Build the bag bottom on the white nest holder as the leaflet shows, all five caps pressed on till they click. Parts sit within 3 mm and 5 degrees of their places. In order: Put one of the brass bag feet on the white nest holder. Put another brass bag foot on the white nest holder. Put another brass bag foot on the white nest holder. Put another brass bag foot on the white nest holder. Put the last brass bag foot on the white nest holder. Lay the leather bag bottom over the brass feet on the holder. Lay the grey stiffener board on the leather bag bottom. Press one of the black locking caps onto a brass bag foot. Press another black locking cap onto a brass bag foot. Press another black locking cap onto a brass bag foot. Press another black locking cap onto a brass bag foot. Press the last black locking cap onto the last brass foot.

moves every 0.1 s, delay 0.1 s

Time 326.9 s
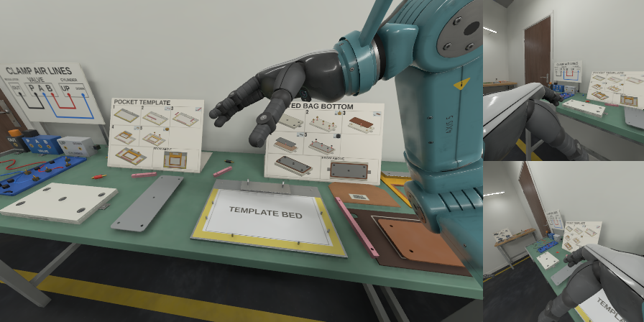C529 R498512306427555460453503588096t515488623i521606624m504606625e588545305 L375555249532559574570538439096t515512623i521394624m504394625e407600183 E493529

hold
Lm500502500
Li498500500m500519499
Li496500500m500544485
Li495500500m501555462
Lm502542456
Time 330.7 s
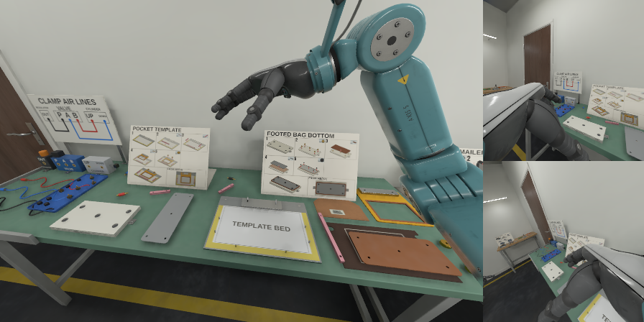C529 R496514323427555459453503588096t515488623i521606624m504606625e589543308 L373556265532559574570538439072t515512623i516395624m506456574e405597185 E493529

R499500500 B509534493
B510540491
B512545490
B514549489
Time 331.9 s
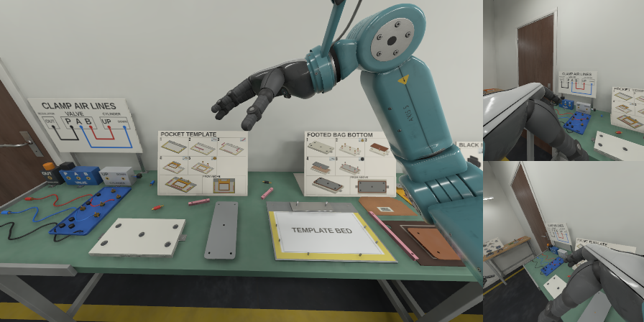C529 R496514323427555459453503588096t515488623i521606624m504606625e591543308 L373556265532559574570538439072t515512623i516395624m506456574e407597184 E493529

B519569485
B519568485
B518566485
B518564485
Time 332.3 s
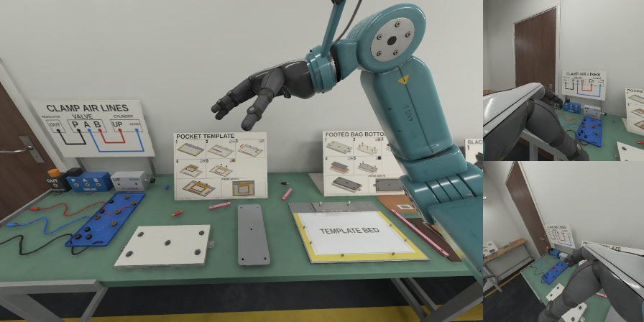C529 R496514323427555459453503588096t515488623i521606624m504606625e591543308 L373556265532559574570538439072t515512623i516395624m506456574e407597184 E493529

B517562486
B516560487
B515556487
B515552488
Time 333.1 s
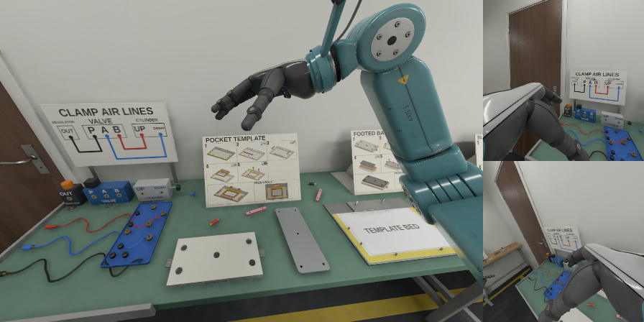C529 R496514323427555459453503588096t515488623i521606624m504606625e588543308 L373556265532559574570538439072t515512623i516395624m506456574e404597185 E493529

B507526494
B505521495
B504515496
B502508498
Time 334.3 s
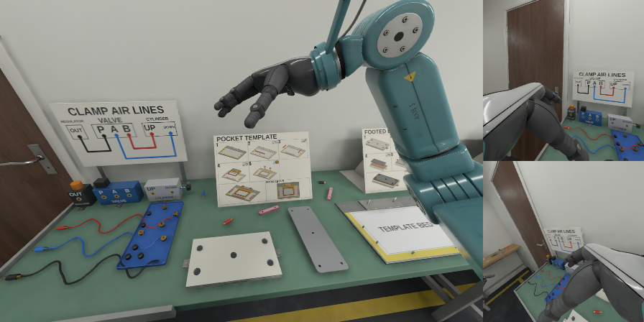C532 R501513323425555464458503591096t515488623i521606624m504606625e592543303 L375555273536559572566538436072t515512623i516395624m506456574e401596191 E496532

E575552
E561543
hold
hold
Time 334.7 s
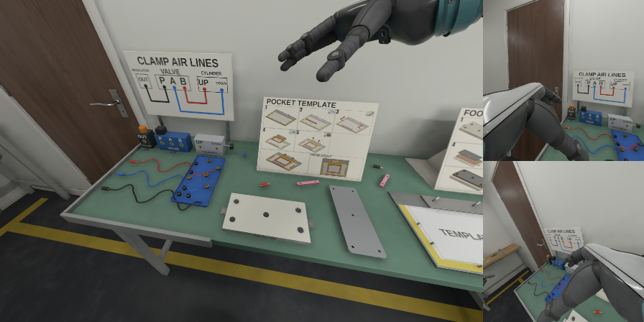C543 R525510322418555485484503599096t515488623i521606624m504606625e608539278 L391552307554559560546538420072t515512623i516395624m506456574e393593221 E512543

hold
hold
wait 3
L501500501
L504502504500502502500
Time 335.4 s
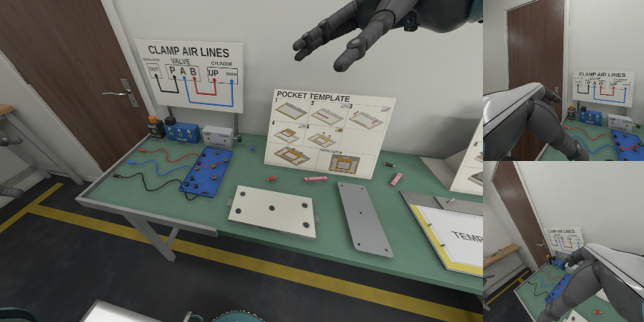C543 R527509321418555486486503599096t515488623i521606624m504606625e609539277 L392552309555559559545538419072t515512623i516395624m506456574e393593223 E513543

L509505511499505506500
L515508518498509511500e491498515
L522512524498512515500e489497521
L528515527498515519500e487495524
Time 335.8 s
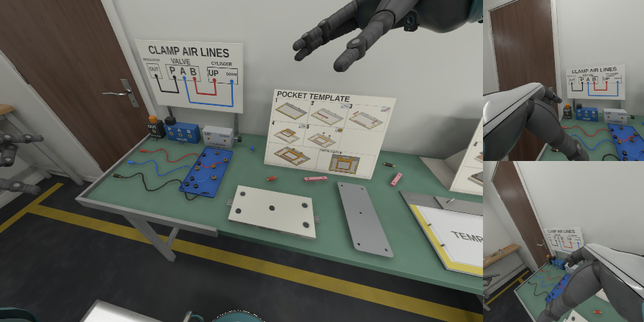C543 R527509321418555486486503599096t515488623i521606624m504606625e609539277 L398556316553568551529542414072t515512623i516395624m506456574e390592229 E513543

L533517529498518522500e485493527
L537520529499520525500e485490530
L538522526500521528500e486488530
L537524522500522530500e486486530
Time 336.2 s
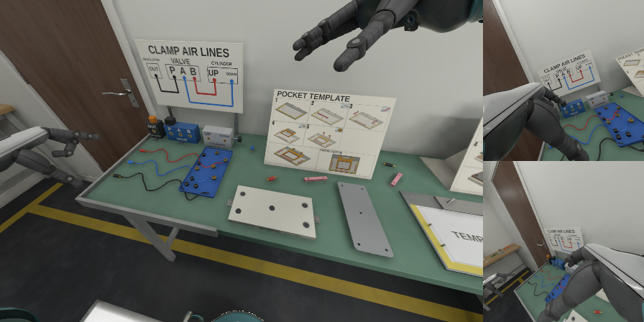C543 R527509321418555486486503599096t515488623i521606624m504606625e609539276 L413565327537586536488543411072t515512623i516395624m506456574e384588241 E513543

L535525518500523530500e487484530
L531525514501522530500e488484527
L525524511501520528500e490484523
L519522507501518524500e492485519
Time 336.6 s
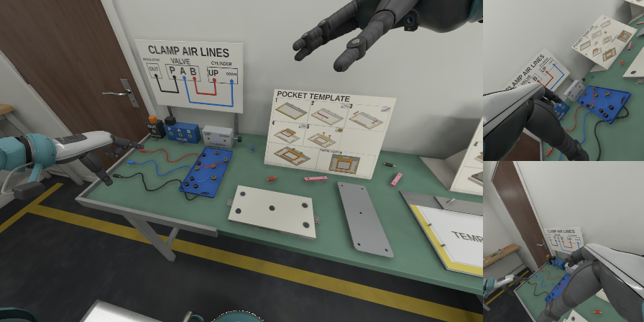C543 R527509321418555486486503599096t515488623i521606624m504606625e609539276 L424576333507595530445528422072t515512623i516395624m506456574e378581252 E513543

L514518504501516520500e494487515
L509514502501512516500e495490511
L505509501501508511500e497493507
L503505501500504506500e498498504
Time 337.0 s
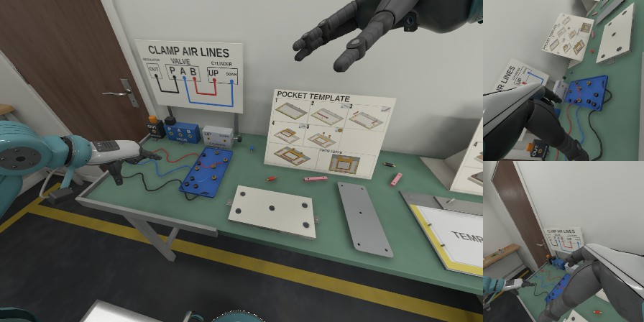C543 R527509321418555486486503599096t515488623i521606624m504606625e609539276 L428581335490595531427514433072t515512623i516395624m506456574e376577257 E513543

Le499499502
L500500500500500500500
hold
hold
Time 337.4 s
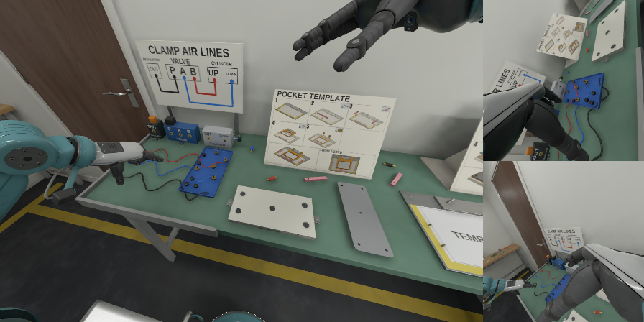C543 R527509321418555486486503599096t515488623i521606624m504606625e609539276 L428582335488594531425512435072t515512623i516395624m506456574e376576258 E513543

L507500508t500498500i500501500
L514501516t500493502i499507502
L522505523t500488501i500511501
L528512528t500486500i500515498e501484531
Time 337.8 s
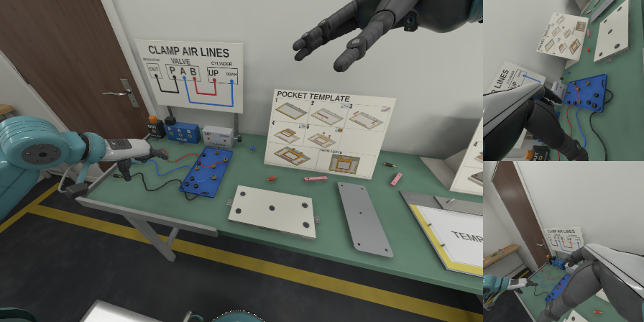C543 R527509321418555486486503599096t515488623i521606624m504606625e609539276 L432583339488594531425512435066t515508624i515399625m506456574e375573262 E513543

L532517530t500489497i500512495e513500536
L535520530t500491492i500511488e525519536
L539521528t500489484i500511484e534529534
L541522525t501490485i501510488
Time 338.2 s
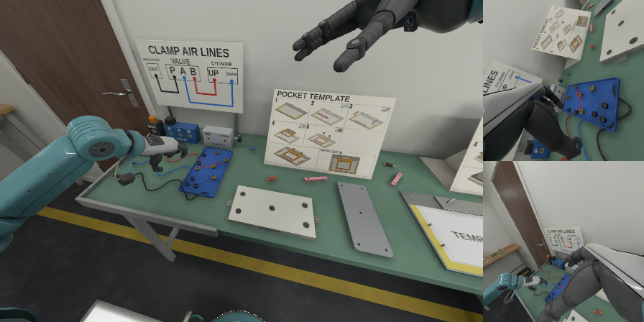C543 R527509321418555486486503599096t515488623i521606624m504606625e609539276 L446590351488594531425511434041t516492620i515417617m506456574e380572277 E513543

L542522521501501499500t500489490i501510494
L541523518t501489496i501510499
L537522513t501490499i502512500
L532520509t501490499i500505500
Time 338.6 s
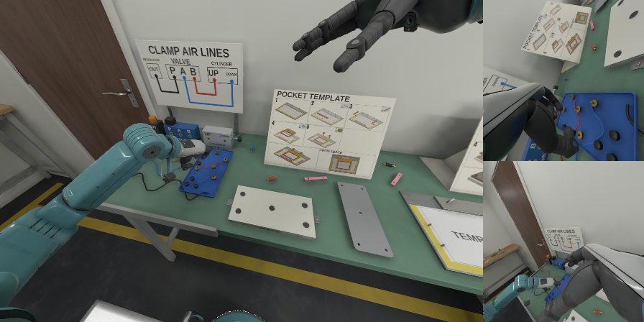C543 R527510321418555486486503599096t515488623i521606624m504606625e609539276 L462600360488594531425512435020t516478607i517431608m506456574e396583288 E513543

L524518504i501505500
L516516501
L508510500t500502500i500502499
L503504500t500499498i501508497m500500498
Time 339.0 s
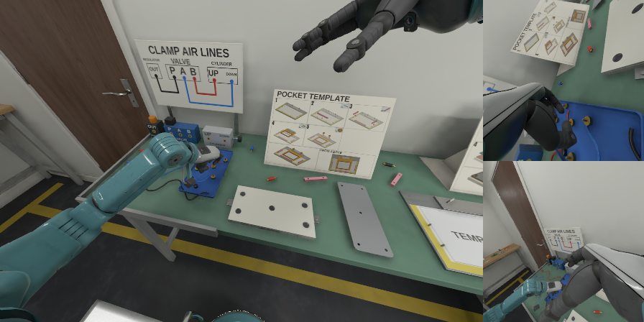C543 R527509321418555486486503599096t515488623i521606624m504606625e609539276 L471607362488594531425512435009t517470606i518437608m506456574e405588290 E513543

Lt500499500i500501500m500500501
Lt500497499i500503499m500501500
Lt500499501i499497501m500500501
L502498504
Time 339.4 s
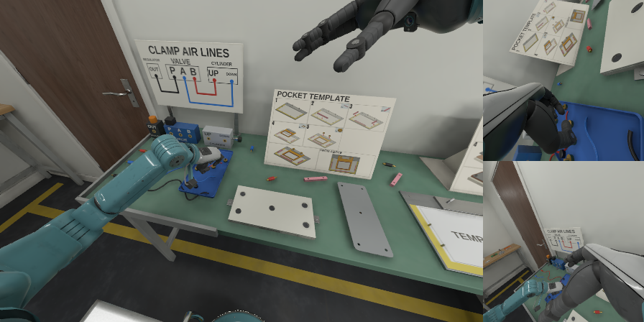C543 R527510321418555486486503599096t515488623i521606624m504606625e609539276 L472607362489594531425513435006t517469606i518440607m506457574e405589290 E513543

L506495512500501500500
L511496523500501501500
L516499532501501501500
L517504535
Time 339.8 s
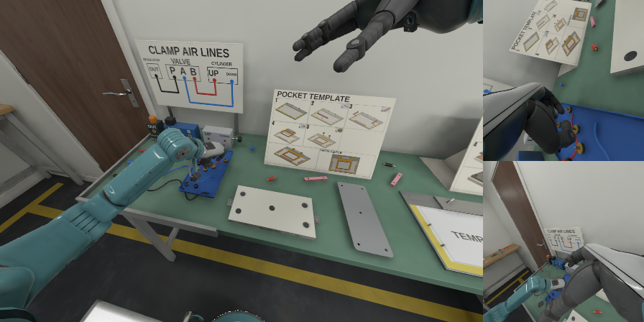C543 R527510321418555486486503599096t515488623i521606624m504606625e609539277 L475606369488594532424512436007t517469606i518438607m506456574e409588294 E513543

L516508534501501500500
L514510528
L511511521501501500500
L506510513
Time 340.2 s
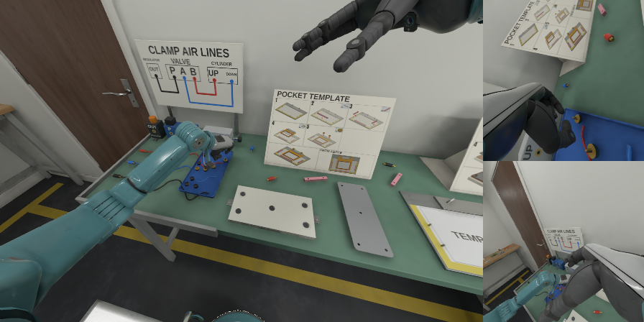C543 R527510321418555486486503599096t515488623i521606624m504606625e609539276 L482610383488594532423512437007t517469606i518438607m506456574e421586302 E513543

L502505506
hold
hold
L501505500500501500500
L500510500
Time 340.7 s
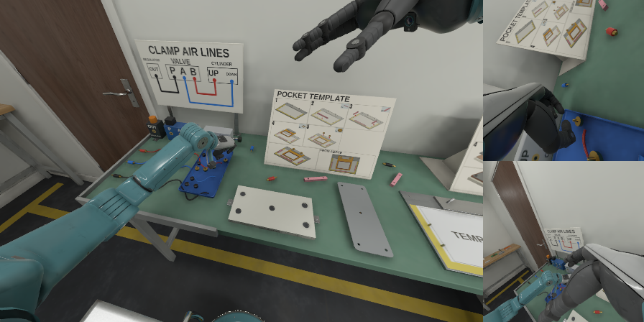C543 R527509321418555486486503599096t515488623i521606624m504606625e609539277 L482611384489594533423513437007t517469606i518438607m506456574e422586302 E513543

L500511500
L500508500
L500506500
L500506500
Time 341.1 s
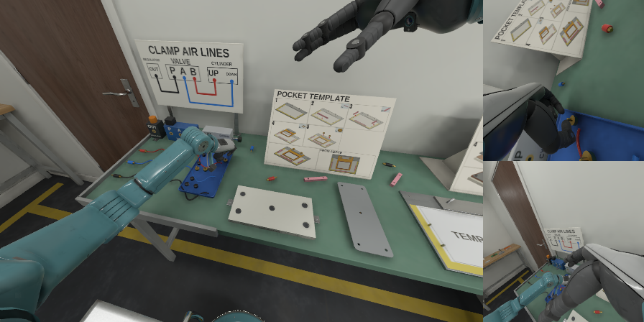C543 R527510321418555486486503599096t515488623i521606624m504606625e609539276 L483615384489594533423512438007t517469606i518438607m506456574e423587301 E513543

L500505500
L500504500
hold
hold
